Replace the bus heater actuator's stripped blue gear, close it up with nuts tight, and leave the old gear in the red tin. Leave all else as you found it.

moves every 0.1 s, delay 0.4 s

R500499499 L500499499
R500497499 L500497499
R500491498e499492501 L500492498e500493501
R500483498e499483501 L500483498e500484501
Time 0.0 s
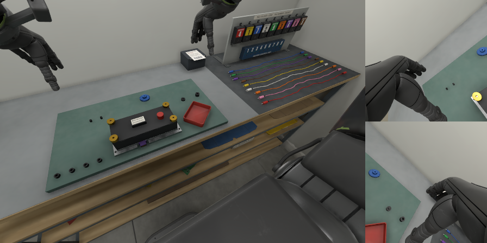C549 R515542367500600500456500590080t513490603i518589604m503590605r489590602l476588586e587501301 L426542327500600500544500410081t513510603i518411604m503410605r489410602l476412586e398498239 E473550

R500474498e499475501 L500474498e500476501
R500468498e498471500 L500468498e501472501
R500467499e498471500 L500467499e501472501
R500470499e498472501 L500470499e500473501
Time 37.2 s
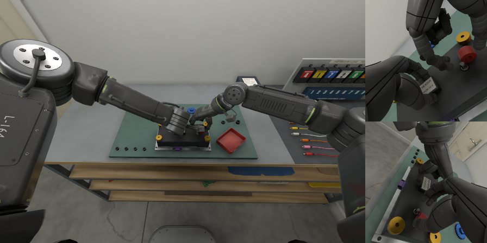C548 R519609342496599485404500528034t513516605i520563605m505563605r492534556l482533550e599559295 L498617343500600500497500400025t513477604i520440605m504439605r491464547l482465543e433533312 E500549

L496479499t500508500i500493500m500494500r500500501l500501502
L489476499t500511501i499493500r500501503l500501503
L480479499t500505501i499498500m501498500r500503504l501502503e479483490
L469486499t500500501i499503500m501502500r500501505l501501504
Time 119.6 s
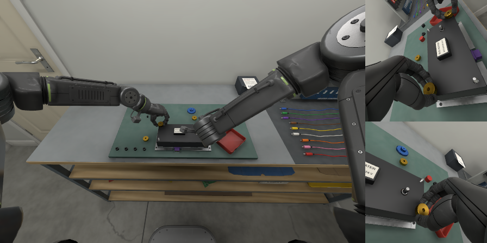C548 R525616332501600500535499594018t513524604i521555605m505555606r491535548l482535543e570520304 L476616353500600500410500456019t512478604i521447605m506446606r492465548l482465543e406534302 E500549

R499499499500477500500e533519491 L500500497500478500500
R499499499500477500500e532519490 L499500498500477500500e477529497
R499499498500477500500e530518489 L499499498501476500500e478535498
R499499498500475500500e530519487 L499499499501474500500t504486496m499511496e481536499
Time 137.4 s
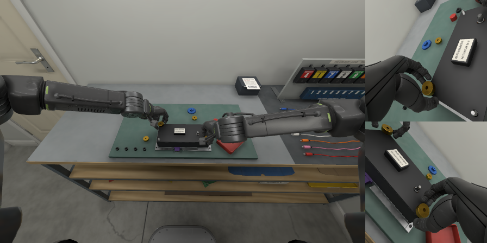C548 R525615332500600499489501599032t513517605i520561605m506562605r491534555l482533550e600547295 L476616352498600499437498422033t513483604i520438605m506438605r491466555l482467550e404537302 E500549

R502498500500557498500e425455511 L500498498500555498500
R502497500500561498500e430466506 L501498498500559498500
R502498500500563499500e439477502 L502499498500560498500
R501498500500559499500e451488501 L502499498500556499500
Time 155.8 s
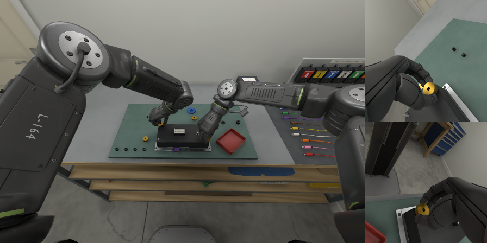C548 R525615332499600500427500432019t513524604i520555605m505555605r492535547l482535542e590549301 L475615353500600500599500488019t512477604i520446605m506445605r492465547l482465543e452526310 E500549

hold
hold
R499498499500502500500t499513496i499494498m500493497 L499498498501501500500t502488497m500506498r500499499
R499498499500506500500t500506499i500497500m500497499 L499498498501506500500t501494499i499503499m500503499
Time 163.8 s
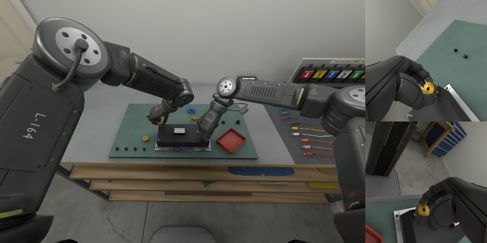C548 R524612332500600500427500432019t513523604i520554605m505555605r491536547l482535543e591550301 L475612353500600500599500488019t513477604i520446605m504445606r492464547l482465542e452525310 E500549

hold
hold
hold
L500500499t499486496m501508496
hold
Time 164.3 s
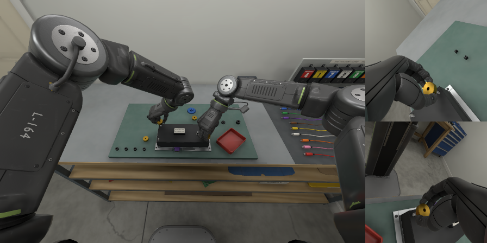C548 R524611332500600500427500432019t512523604i520554605m505555605r491536547l482535543e591550301 L475611353500600500599500488019t513477604i520446605m504445606r492464547l482465542e452524310 E500549

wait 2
R500495503500508500500 L496495499500509500500e498493498
R500492510500518500500 L492492500500518500500e492485495
R501492521500528500500e506494496 L485491501500526500500
R502495530501535500500e505495497 L478494502500530500500t502486497e470486495
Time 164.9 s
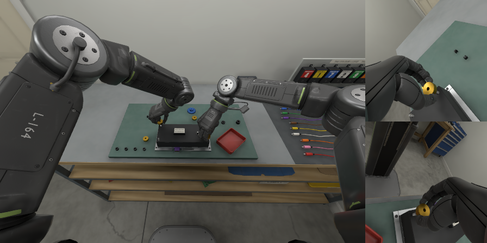C548 R524611332500600500427500432019t512523604i520554605m505555605r491536547l482535543e591550301 L475612353500600500599500488019t511477604i520446605m506445605r492464547l482465542e452524310 E500549

R502497538501539500500e503496498 L474497502500532500500e456494496
R502498541501540500500e501497499 L472500503500533500500e448501496
R502499542501541500500e499496500 L473501503500534499500e447504494
R503499542501541500500e497494501 L475503502500534499500e445509492
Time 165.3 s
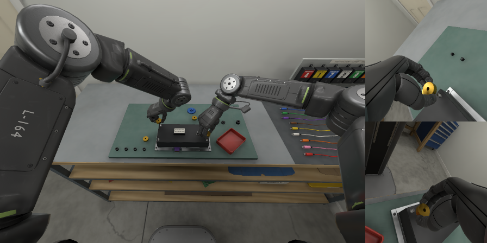C548 R524610337500600500414500449019t512523604i520554605m505555605r491536547l482535543e593548300 L472610354499600500595501468019t511477604i520446605m506445605r492464547l482465542e447519308 E500549

R503499542501542501500e495492503 L479505501500534500500e445515491
R503499542501542501500e491490505 L482508500500534500500e445523490
R503501540501542500500e488487506 L484512501501533500500e448528489
R502504537501541500500e483483508 L487515501501533499500e452532488
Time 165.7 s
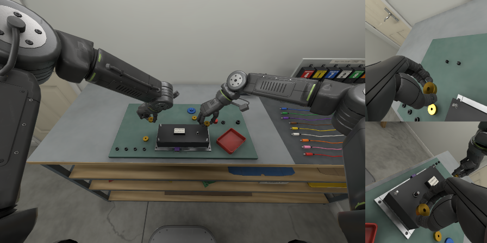C548 R526609351501600500400501493019t512523604i520554605m505555605r491536547l482535543e594546299 L464610355500600500575500434019t512477605i520446605m506445605r492464547l482465542e429519306 E500549

R502509531501541500500e481482509 L490519500501533499500e457535487
R502516525501541500500e478484509 L493521500500534500500t502485495m499508497e460536486
R501524516501542500500e475487510 L496524499500534500500e466539487
R500531509501541500500e475494511 L498526499500534500500e473538487
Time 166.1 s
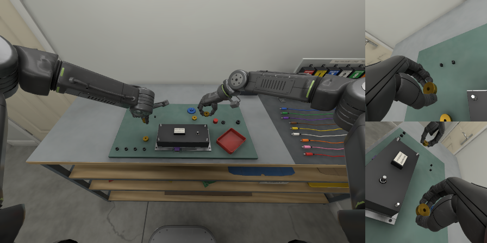C548 R527610363500600499406500535019t512523604i520554605m505555605r491536547l482535543e591543300 L458612356499600500548500412019t512477605i520446605m506445605r492464547l482465542e416525304 E500549

R499535503501539500500e482512510 L499526499501533499500e478536488
R499535501502536500500e492531507 L500525499501530499500e483532490
R499530501502528500500e498537505 L500522499501522499500e490527492
R500523501503519500500e499532503 L501517499500513499500e495520496
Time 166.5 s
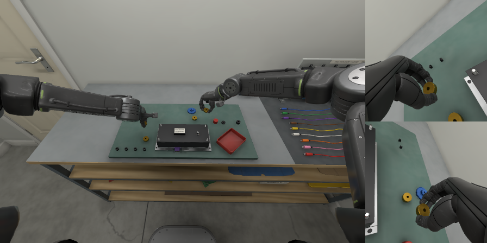C548 R528615373501600499433501574019t512523604i520554605m505555605r491536547l482535543e585538303 L456619356500600500511500401019t513476604i520446605m505445605r492464547l482465542e402536300 E500549

R501514500 L501510499
hold
hold
L500500498
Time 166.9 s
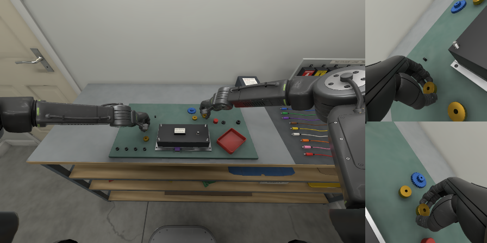C548 R528626374500600499469501595019t512523604i520554605m505555605r491536547l482535543e582544306 L456628357500600500476500403018t513476604i520445605m505445605r492464547l482465542e395547296 E500549

hold
hold
Lt500487496
Rt502514497m501494498
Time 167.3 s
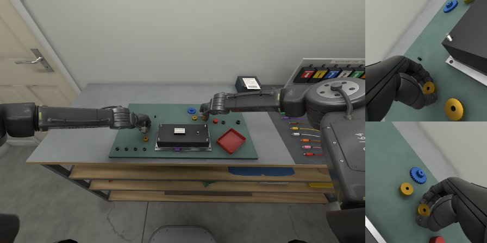C548 R528630374500600501477499597019t512523604i520554605m505555605r491536547l482535543e582549306 L456630357500600500471500404018t513476604i520445605m505445605r492464547l482465542e395550296 E500549

R501500498 L501500499
hold
hold
R501499499
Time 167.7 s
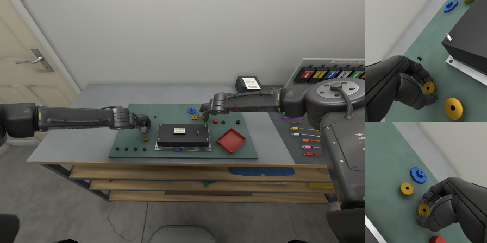C548 R528630374500600501477499597019t512523604i520554605m505555605r491536547l482535543e582549306 L456630356501600500471500404018t513476604i520445605m505445605r492464547l482465542e394550296 E500549

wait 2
Rt501511497i499494498m500495498 Lt500490497i499505499m500506498
Rt500504499i500498499m500498499 Lt500496499i500502499m500502499
Rt500499500i500501500m500501500 Lt500501500i500499500m500499500
Rt500499500i500501500m500501500 Lt500501500i500498500m500499500
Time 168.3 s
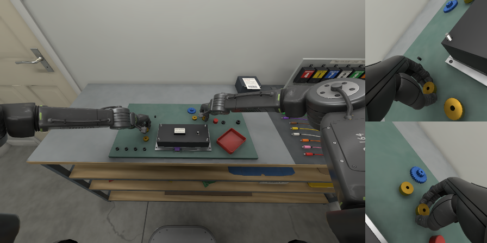C548 R528630374500600501477499597019t512523605i520554605m506555605r491536547l482535543e582549306 L456630357501600500471500404019t513476604i520445605m505445605r492464547l482465542e395550296 E500549

Rt500498500i500502500m500502500 Lt500502500i500498500m500498500
Rt500498500i500503500m500502500 Lt500502500i500497500m500498500
Rt500494500i500506500m500506500r500499501l500500501 Lt500506500i500495500m500494500r500501501l500501501
Rm500505500 Lt500505500i500495500
Rt501497500r500499505l501498504 Lr500500504l500501503
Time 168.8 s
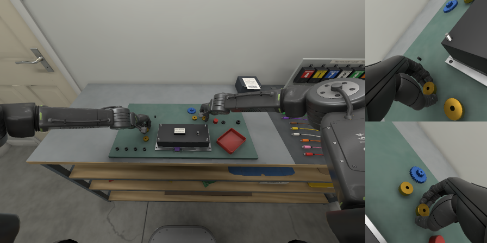C548 R528630374500600501477499597022t512521605i520556605m506557605r491536547l482535543e582549306 L456631357501600500471500404022t513478604i520444605m505444605r492464547l482465542e395550296 E500549

Rr500499504l501497504 Lm501499500r500501504l500501503
Ri500501500l501499504 Lr500501506l501501505
Rr501499503l500500503
R500498499 L501498499t500501500i499499500m500499499r500501504l501501503
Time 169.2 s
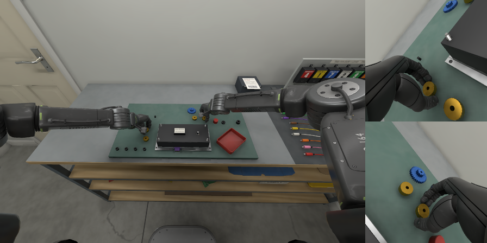C548 R528630374500600501477499597032t512517605i520561605m506562605r491535548l481535543e582549306 L456631356501600500471500404031t513483604i520439605m505439605r492465547l482466543e395550296 E500549

R500491499r500499502 L501490499m500499499r500500502
R500480499500501500500t500499500i500501500m500501500r500500502l500500501 L501481499t500503500i500497500m500497500l500500501
R501465499500503500500 L500474499500499501500
R500454498500505501500t500498500i500501500 L500470499500498501500t500503500i500497500m500497500
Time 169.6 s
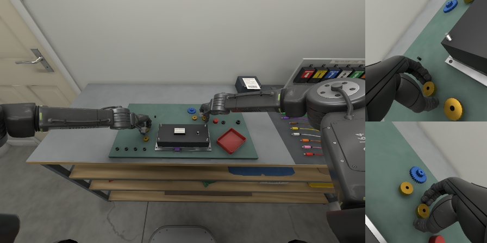C548 R528630374500600501477499597034t513516605i520562605m506563605r492534553l482533548e582549306 L456631357501600500471500404034t513484604i520438605m506438605r492466554l482467548e395550296 E500549

R497450495499506500500i500501500e502471496 L500468498t500504500i500496500m500496500
R493454490499507500500t500498500i500502500m499501500e500471496 L500467498500498500500t500503500i500497500m500497500
R484464481499507500500 L500469497500498500500t500504500i500496500m500496500
R476475472500507500500t500498500i500502500m500502500 L499471495500498500500t500502500i500498500m500498500
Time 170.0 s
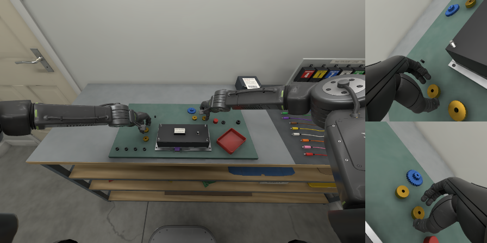C548 R528625374500600501478499598035t513516605i520563605m506563605r492533555l482533550e583546305 L456626356500600500471500404038t513486604i520435605m505435605r492466555l482467550e394547295 E500549

R466486462500507500500 L498475492500498500500t500505500i500495500m500495500
R459493454500507500500t500498500m500502500e481491506 L497479488500498500500t500502500i500498500m500498500
R455497449500508500500i500501500e473493509 L496484483500498500500t500506500i500495500m500495500
R456498449499508500500i500501500m500502500e468495510 L494488480500497500500t500502500i500499500m500499500
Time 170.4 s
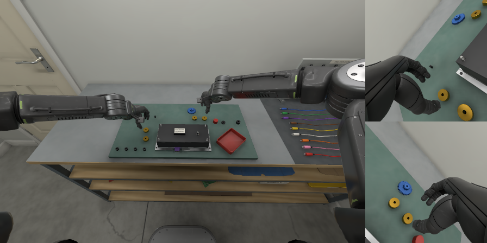C548 R526610372500600500486500599038t512514605i520565605m505564605r492533555l482533550e584537304 L456616356500600500474500403046t512490604i520432605m506432605r492466555l482467550e392542293 E500549

R461499454499507500500i500501500m500501500e469496509 L492492476t500506500i500494500m500494500
R467500462499505500500t500499500i500501500e472499508 L492496473500498500500t500501500i500498500m500498500
R476502472500504500500e477500506 L493498474500498501500t500505500i500495500m500495500
R485504481500503500500 L494499478
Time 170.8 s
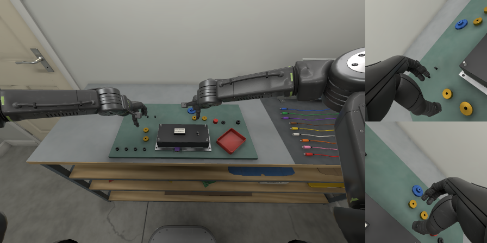C548 R513606358500600500494500600041t512512605i520566605m505566605r492533555l482533550e579533305 L455608353500600500476500403053t512493604i520428605m506428605r492466555l482467550e390539290 E500549

R493504489 L497499486
L499499493
hold
hold
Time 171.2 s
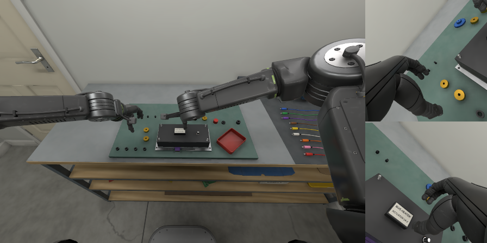C548 R501606344500600500502500600043t512511605i520567605m505567605r492533555l482533550e568532309 L452606344500600501479501402064t512499604i520422605m506422605r492466555l482467550e384539284 E500549

hold
hold
hold
hold
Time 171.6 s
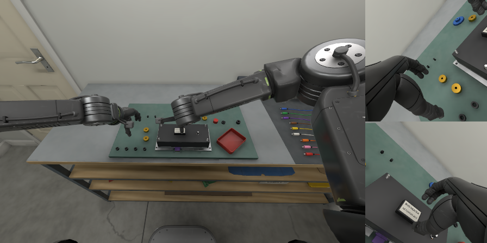C548 R499607343500600500503500600043t512511605i520567605m505567605r492533555l482533550e567532309 L451606342499600501480500402067t512501604i520421605m506421605r492466555l482467550e383540282 E500549

L502499499
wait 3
R501507499
R501514499
R501518498
R501517499
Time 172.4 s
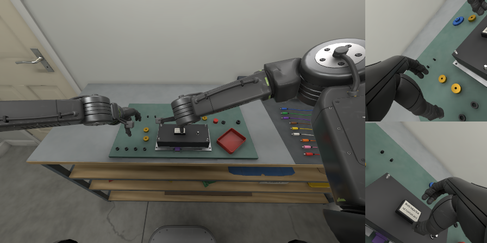C548 R499607343500600500503500600043t512511605i520567605m505567605r492533555l482533550e567532309 L451606342499600500480500402067t512501604i520421605m506421605r492466555l482467550e383539282 E500549

R501516498500500501500
R501513499
R501509498
hold
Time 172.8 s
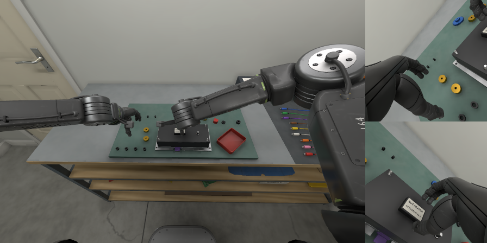C548 R499612343500600500503500600043t512511605i520567605m505567605r492533555l482533550e567534310 L451606342499600500480500402067t512501604i520421605m506421605r492466555l482467550e384539282 E500549

hold
Rt500503500i500497500m500497500
Rt500505500i500495500m500495500
Rt500505500m500495500
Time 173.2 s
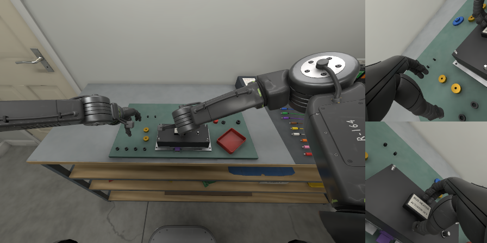C548 R499616343500600500503500600043t512511605i520567605m505567605r492533555l482533550e567538310 L451606342499600500479500402067t512501604i520421605m506421605r492466555l482467550e383539282 E500549

Rt500505500i500495500m500495500
Rt500505500i500495500m500495500
Rt500505500m500499500
Rt500505500i500501500
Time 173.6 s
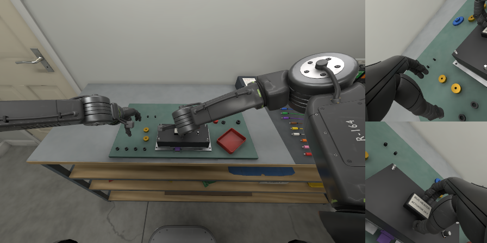C548 R499616342500600500503500600037t512514605i520564605m505564605r492533555l482533550e567538310 L451606342499600500480500402067t512501604i520421605m506421605r492466555l482467550e383539283 E500549

Rt500505500i500501500
Rt501505499i499497500m500496499
Rt502516495i499490498m500490497r500501498l501500499
Rt503525490i498485496m499485494r500500497l501500498
